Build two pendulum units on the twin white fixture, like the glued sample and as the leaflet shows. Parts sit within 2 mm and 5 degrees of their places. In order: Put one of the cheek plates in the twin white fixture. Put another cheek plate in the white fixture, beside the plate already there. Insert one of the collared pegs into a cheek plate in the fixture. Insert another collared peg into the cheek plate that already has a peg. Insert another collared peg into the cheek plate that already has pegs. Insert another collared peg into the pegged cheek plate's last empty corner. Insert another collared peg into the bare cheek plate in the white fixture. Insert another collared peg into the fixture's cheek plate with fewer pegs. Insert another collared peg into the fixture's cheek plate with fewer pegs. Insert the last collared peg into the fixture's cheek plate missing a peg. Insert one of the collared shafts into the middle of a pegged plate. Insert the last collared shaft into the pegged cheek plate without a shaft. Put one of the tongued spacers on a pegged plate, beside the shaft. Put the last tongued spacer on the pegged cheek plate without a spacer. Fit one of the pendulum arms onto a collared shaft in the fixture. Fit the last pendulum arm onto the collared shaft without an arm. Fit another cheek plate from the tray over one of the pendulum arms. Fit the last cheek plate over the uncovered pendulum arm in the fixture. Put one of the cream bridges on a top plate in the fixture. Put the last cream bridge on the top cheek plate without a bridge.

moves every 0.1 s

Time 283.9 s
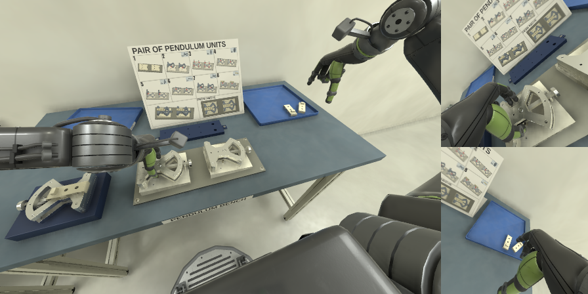C548 R579555362499600500491500600071t515489623i515606624m506543575r490540566l479539559e621544286 L453585309494600501527503404049t515486624i524421626m506421625r490460566l478461559e389525261

hold
hold
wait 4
R500501502500504500500t500518502i500483502 L500492499e502492498
R500504505500509500500i500482502 L499484498
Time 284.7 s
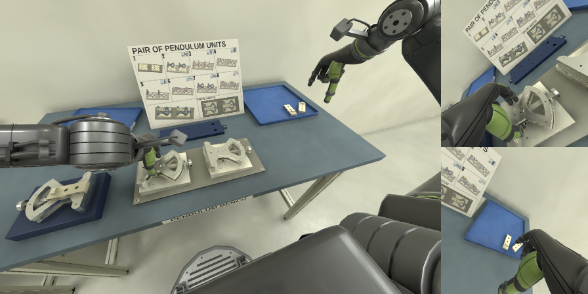C548 R579555363499600500496500600056t515498624i515595626m506543574r490540566l479539559e621544286 L453583309494600501527503404049t515486624i524421626m506421625r490460566l478461559e389524261

R501509511500517499500t500515501i500486501 L493476497
R501514517500525499500t500512500i500489500 L484472494500498500500
R500517521501531499500t500512500i500489500 L468476490500496499500
R501519523501535499500t500510500i500490500 L454483487500496499500
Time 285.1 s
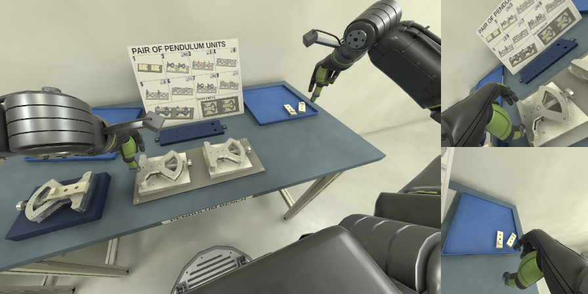C548 R580562371501600500534500594032t515514625i515579626m506543574r490540566l479539559e618542291 L443573306494600501530503405049t515486624i524421626m506421625r490460566l478461559e384521252

R501520524501536499500t500504500i500498500 L445487484500495499500e469512447
R501520524501536498500i500497500e477488529 L442488483500494499500e473514444
R502520524502536498500i500496500 L442488483500495499500e478518444
R503520524502536499500t501504499i501491499m500500499r500500499l500500499 L443488484500495499500
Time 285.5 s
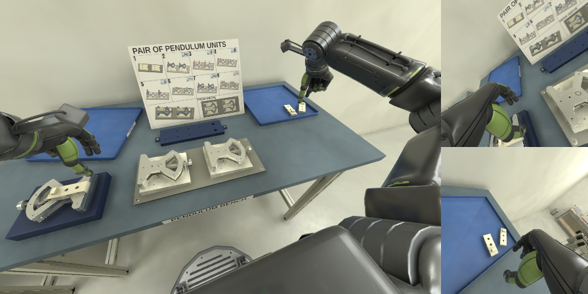C548 R582571382503600501578497563027t515517625i515574626m506543574r490540566l479539559e608537304 L419568299496600501537502407049t515486624i524421626m506421625r490460566l478461559e373527228

R502521523502535499500t501502500i500500499m500501500r499500500l500500501 L443488484500494499500
R502519523502533499500t500501500m500500501 L442487483500494500500
R502520518502527499500i499504500m500500501r500500501 L442488483500494500500
R501520512501519499500 L442488483500494499500
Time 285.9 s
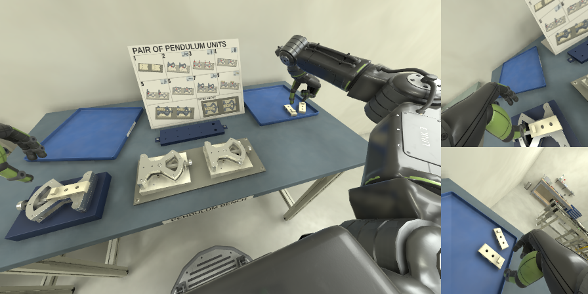C548 R583581391505600501597495523026t515519624i515575625m506544575r490540566l478539560e594538316 L394563292498600501546502411049t515486624i524421626m506421625r490460566l478461559e370537208

R501516506501511500500 L443488483500495499500
R501511502501505500500 L443488483500495500500
R501506500 L444487483500494500500
L446488484500494499500
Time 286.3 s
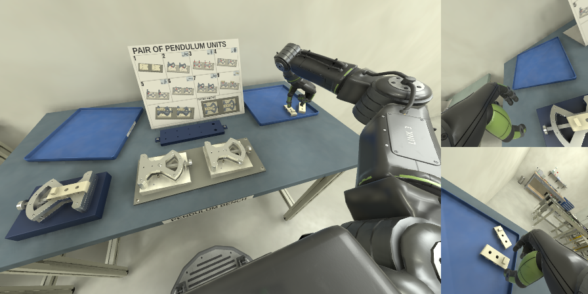C548 R583585392505600501599495516026t515519624i515575625m506544575r490540566l478539560e590540319 L369558285499600501553501415049t515486624i524421626m506421625r490460566l478461559e370544197

L454490486500495499500
L463492489499497500500
L475494492500498501500
L486496495500498501500
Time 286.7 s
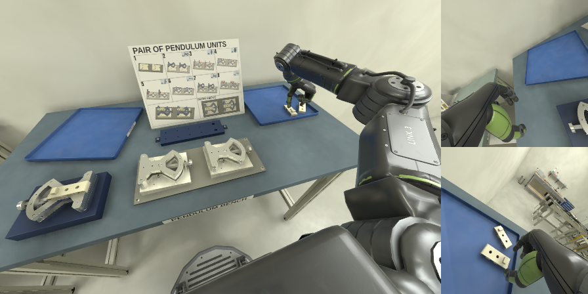C548 R583585392505600501599495516026t515519624i515575625m506544575r490540566l478539560e590540319 L355555281500600500556500417049t515486624i524421626m506421625r490460566l478461559e371545195

L494497497
L499498499
hold
hold
hold
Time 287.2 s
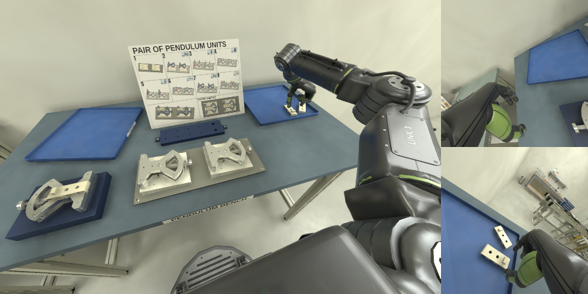C548 R583585392505600501599495516026t515519624i515575625m506544575r490540566l478539560e590540319 L354555281500600500557500418049t515486624i524421626m506421625r490460566l478461559e371545195

hold
R502499500e499495500 L502499499
Re499495500
L502499499
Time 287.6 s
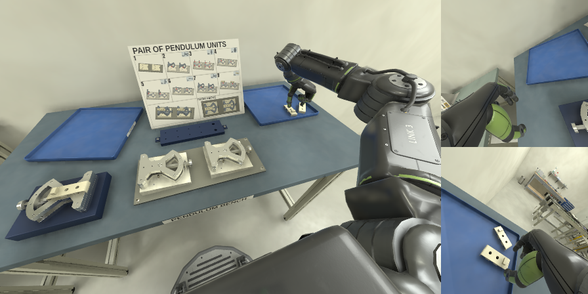C548 R583585392505600501599495516026t515519624i515575625m506544575r490540566l478539560e590539319 L355555281500600500557500418049t515486624i524421626m506421625r490460566l478461559e371545195

R501499499
hold
hold
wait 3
R500502504
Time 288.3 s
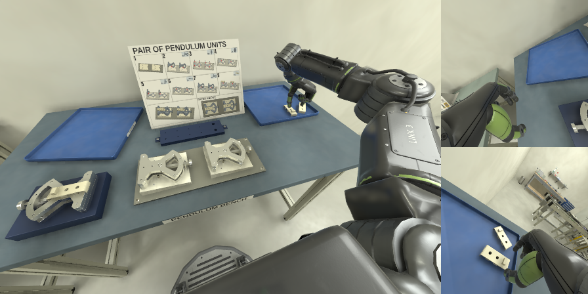C548 R583585393505600501599495516026t515519624i515575625m506544575r490540566l478539560e590539319 L355555281500600500557500418049t515486624i524421626m506421625r490460566l478461559e371545195

R500507508
R500515511
R500521510
R500519506
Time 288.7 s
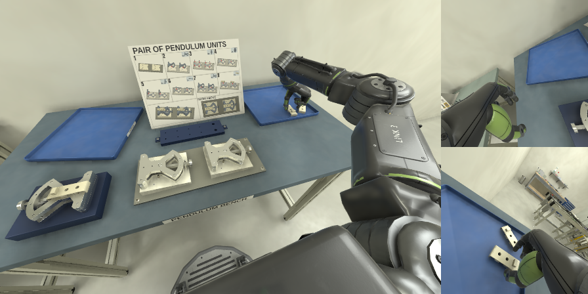C548 R583593397505600501599495516026t515519624i515575625m506544575r490540566l478539560e586542321 L355555281500600500557500418049t515486624i524421626m506421625r490460566l478461559e371545195

R501512501
R501505499
hold
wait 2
Rt500505500i500496500
